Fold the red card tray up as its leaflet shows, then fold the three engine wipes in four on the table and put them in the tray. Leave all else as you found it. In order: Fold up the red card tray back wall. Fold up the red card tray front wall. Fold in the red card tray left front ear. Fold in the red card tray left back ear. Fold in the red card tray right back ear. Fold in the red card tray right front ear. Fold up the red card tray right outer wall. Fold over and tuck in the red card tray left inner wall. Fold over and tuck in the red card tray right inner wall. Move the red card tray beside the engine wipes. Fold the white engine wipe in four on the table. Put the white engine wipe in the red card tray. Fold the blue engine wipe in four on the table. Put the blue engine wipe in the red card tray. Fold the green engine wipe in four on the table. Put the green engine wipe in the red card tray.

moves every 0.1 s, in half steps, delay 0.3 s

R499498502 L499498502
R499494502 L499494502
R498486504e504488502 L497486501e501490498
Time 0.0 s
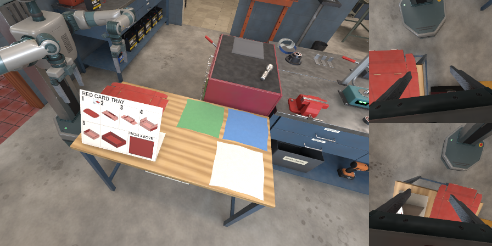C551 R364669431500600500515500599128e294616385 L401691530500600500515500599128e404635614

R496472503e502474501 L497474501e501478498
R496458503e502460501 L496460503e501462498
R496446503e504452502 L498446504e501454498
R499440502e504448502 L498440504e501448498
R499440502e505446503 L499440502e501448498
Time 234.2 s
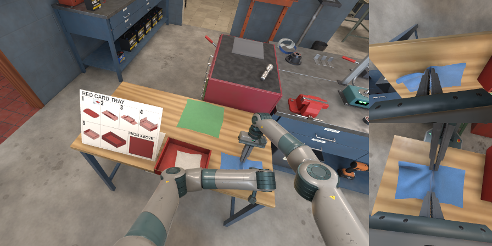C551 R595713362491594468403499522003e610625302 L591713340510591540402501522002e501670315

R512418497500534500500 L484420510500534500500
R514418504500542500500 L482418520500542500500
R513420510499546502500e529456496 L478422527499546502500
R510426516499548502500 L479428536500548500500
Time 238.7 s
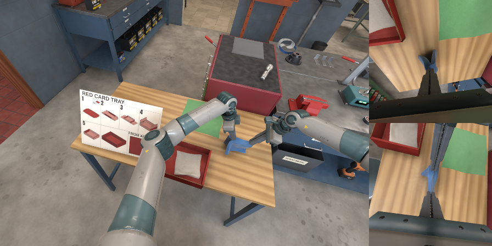C551 R602689373472594520527488596003e653595286 L580688379541591498526491596002e481640335

R501538423522500495500e528468469 L503536424521502492500
R497538430520498496500e518482480 L500538434520500494500
R493540435520498496500e532526475 L498538439520500494500
R491540440520498496500e551578462 L495540445522500495500
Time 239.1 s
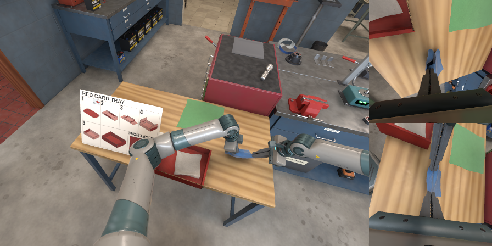C551 R604695358476590535526471592003e663588277 L582695363545588512526474593002e471650331

R489542444522500495500e565618447 L492542446523500493500
R490544447525500494500e561636440 L491544445525500494500e482538478
R490546447528500493500 L487548443526502492500e466556460
R488542450527500495500 L485544447525502494500
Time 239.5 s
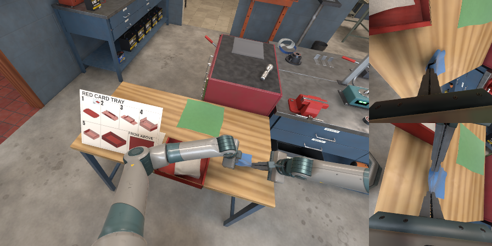C551 R603703348478587545524460589003e670597270 L581702354548585523525462589002e466658326

R487536456524502496500 L485542451521502492500
R489524471517502497500 L490526469515500496500
hold
L497504496
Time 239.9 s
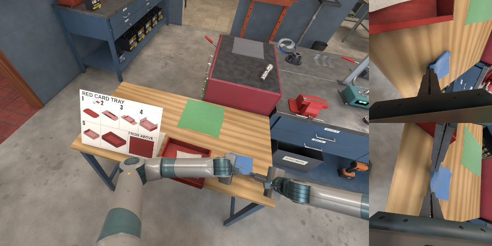C551 R601711339481580557523447582003e677617261 L579710345551579535524448582002e460667319

hold
hold
hold
R499494502501500498511 L499494502500500500512
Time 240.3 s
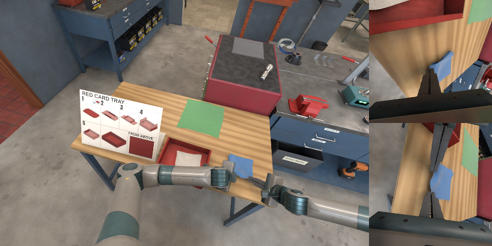C551 R601712337482578560523444579003e678621259 L579712343552577537523446581002e459669317

R501490507500500500521 L501490507501500498522
R502488510 L501488512
R498494504 L500492504500500500500
R496490489495500502500 L497488492495500502500
R491484472490500502504 L492484470488500503504
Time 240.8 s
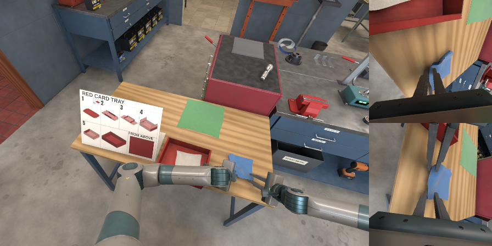C551 R601711338483578561523443579024e678620259 L579711344552577537523445581023e459668318

R488472455482500505500e505448504 L486474454480500504500
R486460449475498506504e503428508 L485460451475500506504
R498444462468498507500e498402514 L482444467470500508500
R507438477465500508500e493388514 L483436485467500509500e508466526
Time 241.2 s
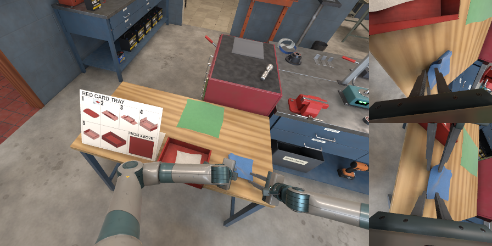C551 R600710336482580558523447581028e679617259 L578709342551579534523449583028e459667319

R511450492475500506500e490410511 L486450496474500508500e511458529
L492472498
R501488498495500502500
hold
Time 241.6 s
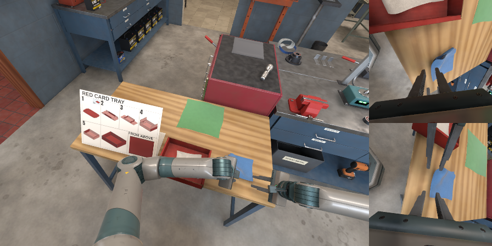C551 R600701330478587543525462589032e678600261 L575700337548586520525465590032e461661323

hold
hold
R526488501494500499504e507484490 L508500502499496511503
R555476506488498501508e517482473 L515502505496494522505
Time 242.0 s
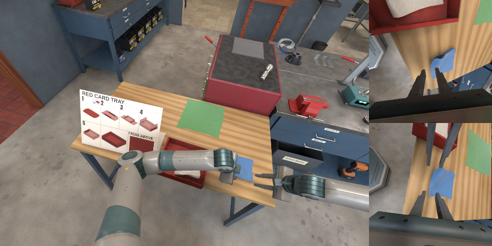C551 R601699330476589540526466591032e678598261 L575698337546587517526469592032e461659325

R578466508483498503500e521470464 L523500508494492531500
R584464509482498505504e522474462 L524502509495492535500
R584464509480498504500e516478470 L524500509495490535500
R583466512480500504504e514488476 L523502508496490536504
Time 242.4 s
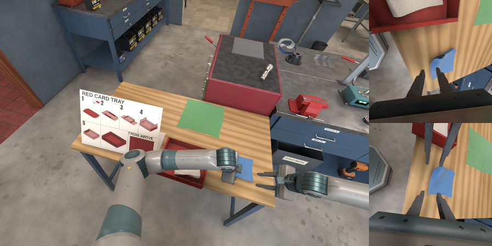C551 R606697331476590536525470592040e680595257 L576699338539590516526472593037e469656327

R582468514480500504500e510498483 L523506508495492535500
R583470517480500504504e507504490 L523510508495494535500
R583474517480500504500e499504502 L523514507495494535500
R576476516482498505500e497508507 L525518507495496535503
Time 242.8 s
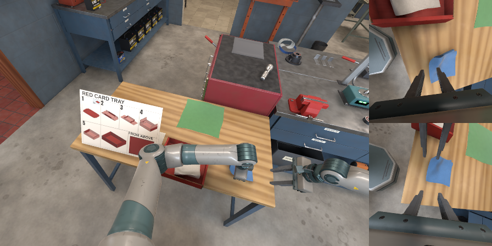C551 R621691333473593525525482595048e683592252 L581700340519597515526481595041e487650330

R552482511 L525522507495496535500
L523524507495496533500
R504496500498500499500 L514536502498498523500
L504548500
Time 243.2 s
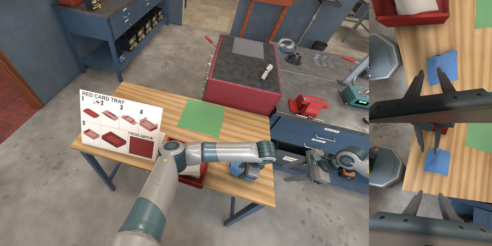C551 R636687336470594514525493597052e684593251 L586703341497599511526490596044e505645329

L497550501
L497544501
L498526499
L499512497
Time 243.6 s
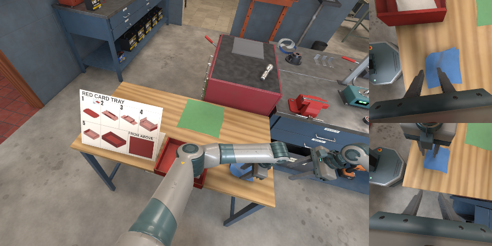C551 R638686336469594513525495597052e684593252 L588709342484598509526495597044e514645325

hold
hold
L500500500500500500493
L499502502500500500490
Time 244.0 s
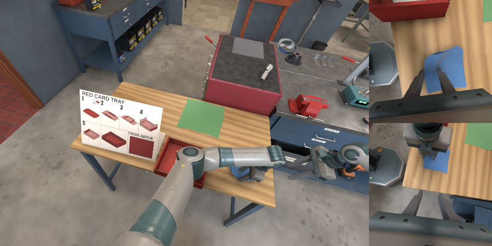C551 R637686336470594513525495597052e684593252 L588714342484598509526495596044e514647324

L500502504500500500490
L499502506501500498490
L498502508501498498490
L499502506500498500490
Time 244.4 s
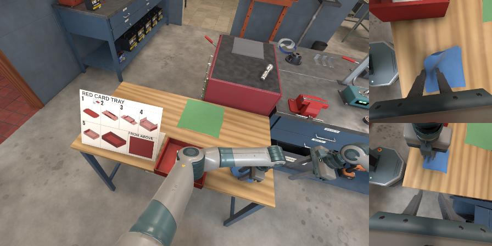C551 R638686336470594513525495597052e684593252 L589714342484598509526495596033e515647324

L499502506
L499502506500500500493
L498502508
L498502508
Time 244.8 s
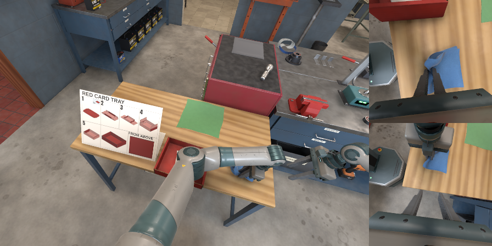C551 R637686336470594513525495597052e684593252 L589714344484598510525495597014e515647324

hold
hold
L498502499500500500496
hold
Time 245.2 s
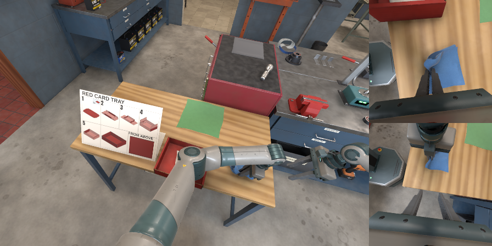C551 R638686336470594513525495597052e684593252 L589714345485598510525495597008e515646324

L496506500
hold
hold
hold
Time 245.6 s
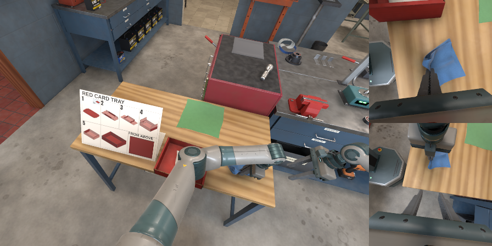C551 R638686336470594513525495597052e684593252 L589714345485598510525494597003e516646324

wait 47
L496490500
L496474503
L495446515
L493424525
L489410532
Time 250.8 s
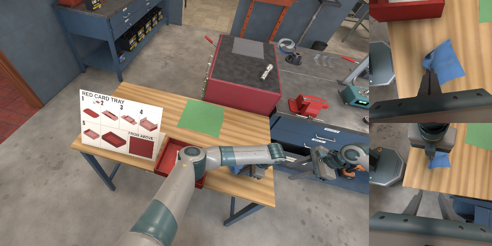C551 R638686336470594513525495597052e684593252 L589713345484598510525495597003e515646325

L487406538498500499500e501440522
L482408538497500501500e496422527
L477408540497500501500e494406531
L473410538496500503500e490404526
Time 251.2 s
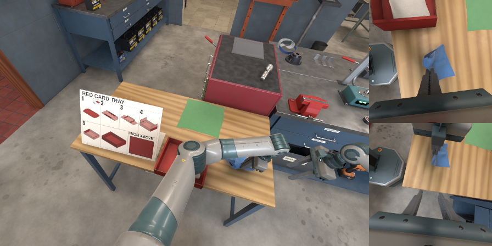C551 R637686336470594513525495597052e684593252 L588699350485598509525495597003e515638328

L465412537495500502500e483414523
L453416533e469420523
L443422531496500500500e460426523
L434428528e445426523
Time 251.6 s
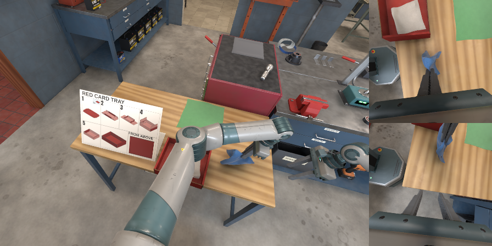C551 R638686336470594513525495597052e684593252 L584684358484598507525497597003e512622333

L426436525496500500500e438440519
L416444523e432448519
Re497504507 L411454520e426448516
L405466519e421456514
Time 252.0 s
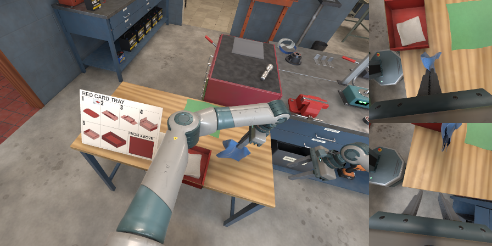C551 R637686336470594513525495597052e684593251 L574672363484598506526499597003e502610337

L404478517
L400486515
L400490515
L398494514
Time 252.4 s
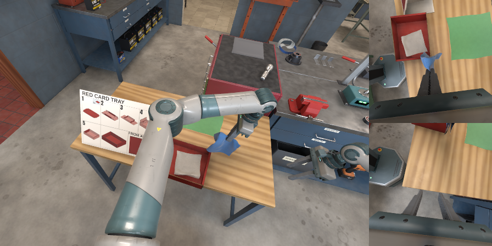C551 R637687336470594513525495597052e684594251 L559665367483599505526499597003e487602340

L398498514
L399504517502500501500
L399510517e417502492
L401514518504500500500
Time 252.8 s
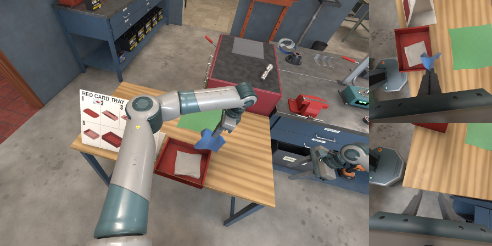C551 R637686336470594513525495597052e684594251 L542664370484599505526499597003e471602340

L406516516
L434512509
L465506504
L489500499502500501500
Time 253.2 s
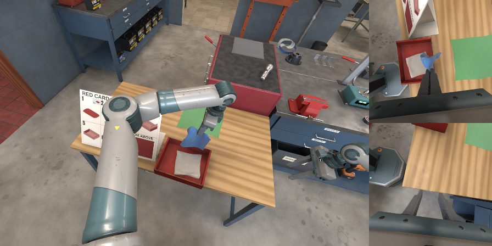C551 R637686336470594513525495597052e684593251 L525667373484598507526497597003e456603338

hold
hold
hold
L498498499
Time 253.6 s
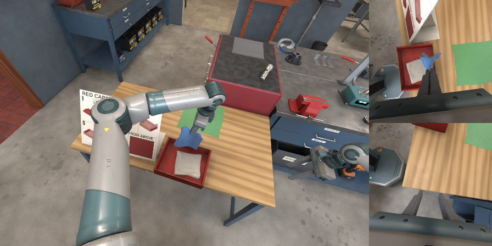C551 R637686336470594513525495597052e684593251 L521668374484598508526497597003e452603338

hold
R499498497
hold
hold
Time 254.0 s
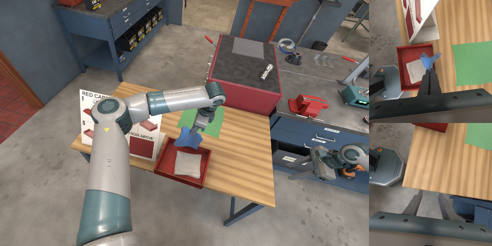C551 R637686336470594513525495597052e684593251 L521668374484598508526497597003e452603338

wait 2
L489494462498496499500
L479488426498494499500
L473484399498492499500
L470484391498490499500
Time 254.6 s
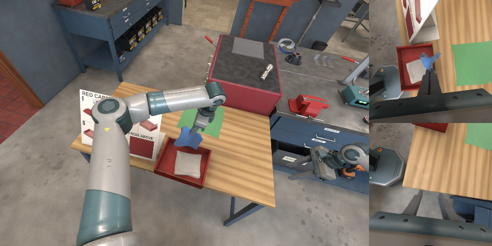C551 R637686336470594513525495597052e684593251 L521668373484598507525497597003e452603338

L470488391497490501500e459482488
L471492392497490501500e464470487
L471496392497490501500e464470487
L470500389498490499500e468488487
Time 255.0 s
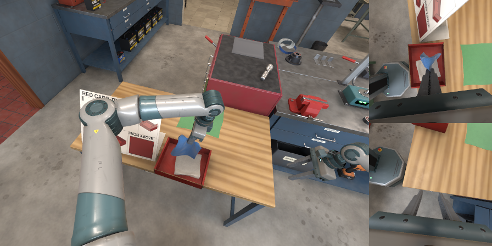C551 R637686336470594513525495597052e684593251 L516665355484598507520497598003e443603335

L470502391498490499500e470496488
L470508391497490501500
L473528399496490500500
L475548407493492501500
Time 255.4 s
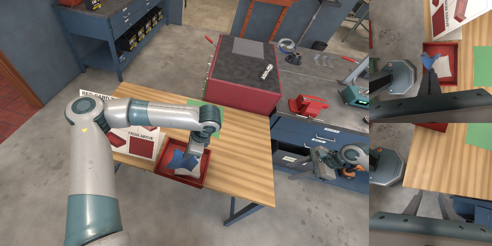C551 R637686336470594513525495597052e684593251 L511665337484598506515496599003e437599333

L479570422490494502500
L484582440490496502500
L494580480488496503500
L504568520485498504500
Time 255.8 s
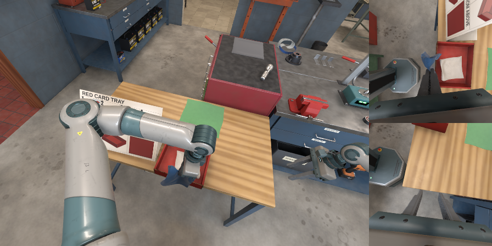C551 R637686336470594513525495597052e684593251 L507672321483598503510499599003e435603332

L513552552482498505500
L517542568482500505500
L521538578485500504500
L520538585485500504500e544518514
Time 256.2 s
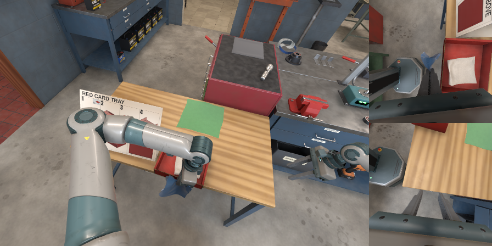C551 R637686336470594513525495597052e684593251 L507685322480598494508508599003e436611332

L521542587485500504500e552520516
L523544588486500502500e559520516
L521546587488500503500
L520546585490500502500
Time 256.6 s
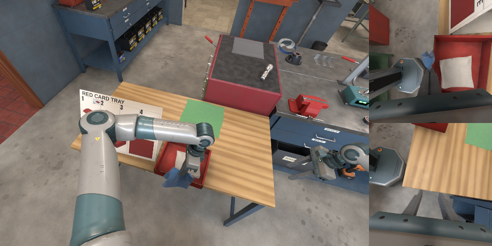C551 R637686336470594513525495597052e684593251 L511692336477596483508519598003e443615335

L519544582493502501500
L520542580496502500500
L520540576
L519536568502500501500
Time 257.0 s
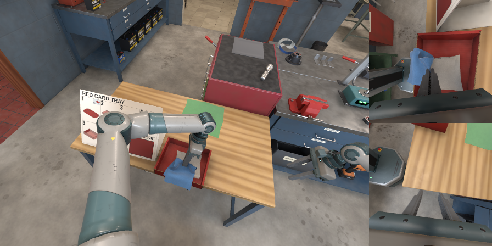C551 R637686336470594513525495597052e684593251 L515700351476594475507527596003e453619337

L516528560
L513520552
L508512535
hold
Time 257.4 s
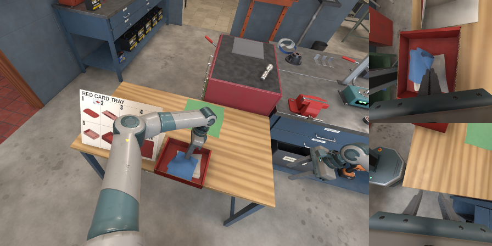C551 R637686336470594513525495597052e684593251 L518707363475593474507529596003e463623338

hold
hold
hold
hold
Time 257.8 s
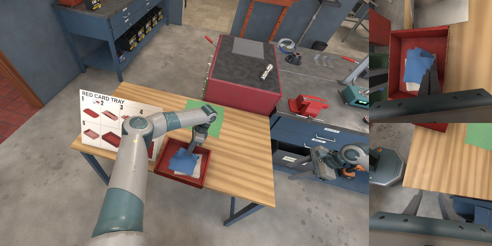C551 R637686336470594513525495597052e684593251 L519709368475594475507528596003e467624338

hold
L500506504503500499500
L501514507503500499511
L502512501503500499500
L499504493503500499520
L499498488
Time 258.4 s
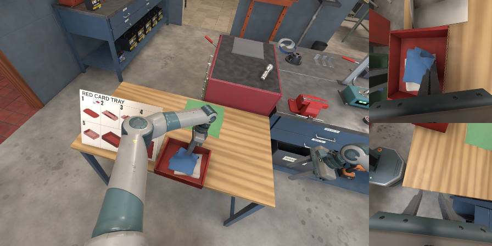C551 R637686336470594513525495597052e684593251 L519709368476594476507527596003e467625338

L497494488500500500521
L503480495e507484503
L507462503500500500500e513474506
L513444510503500499500
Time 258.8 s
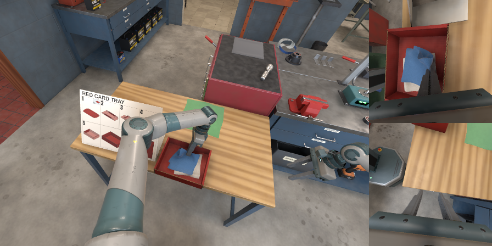C551 R638686336470594513525495597052e684593251 L520710368476594477508526596020e466625338

L515432511505502498508
L518416504513508495500
L516408494519514491500
L511428492517512492500
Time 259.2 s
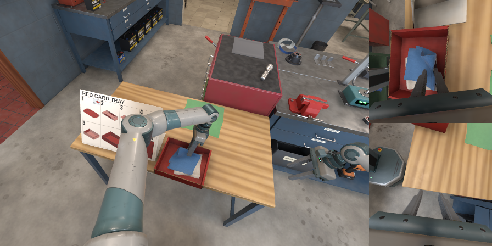C551 R637686336470594513525495597052e684593251 L521704368476594477508525596032e467620339

hold
hold
hold
hold
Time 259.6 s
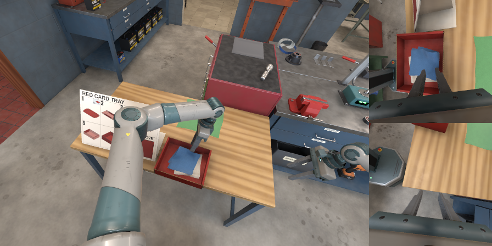C551 R637686336470594513525495597052e684593251 L524691368479597488515515598032e462613339

L499498497
R481498509499500497500 L498496504500502500503
R451500530497500496500 L497496516503502499500
R421504551496500494500 L494498531505504498503
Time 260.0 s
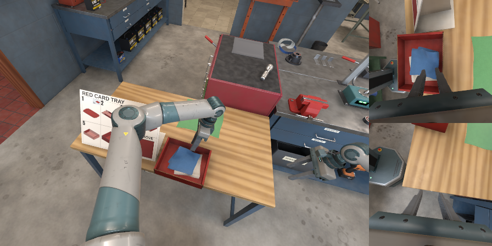C551 R638686336470594513525495597052e684593251 L524690368479597488515515598032e462613339

R404506563496502494500 L492500536508504497500
R399504565497502492500e419494601 L491500538508504497503
R400502563496500494500e415496597 L492498536508506497500
R402502562497500492500 L492496536508506497503
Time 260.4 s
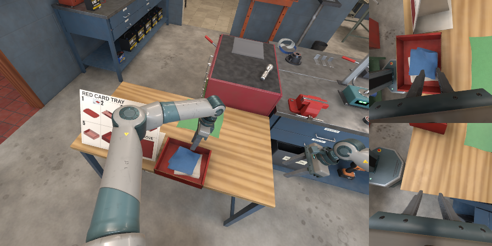C551 R629687342472595511525496597052e677593262 L524690372479597490516514598038e462612339

R402504562496500494500 L494498537508506497500
R401506564497500492500 L494498537508504497503
R401504564 L494498537508504497500
R401504564499500493500 L494498537508504497500
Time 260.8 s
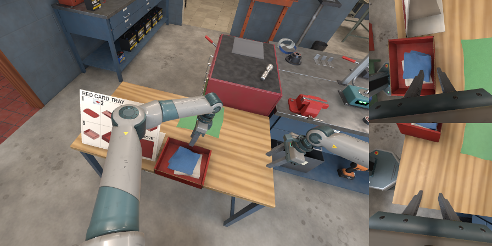C551 R612688353476597509525498597052e662592278 L523690378480598495520509598044e462612339

R402504562496500494500 L495498535508506497500
R402504562497502492500 L495498535508506497505
R402504562496502494500 L495498535508506497500
R419504550498500495500e389524547 L495496529507504499500e512496503
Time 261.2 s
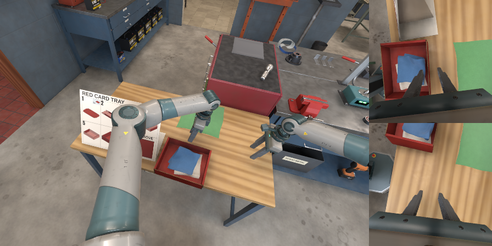C551 R596689365480598506525499597052e645594291 L522690385482598499522505597047e462612339

R451500530 L499496517
hold
hold
L502498496
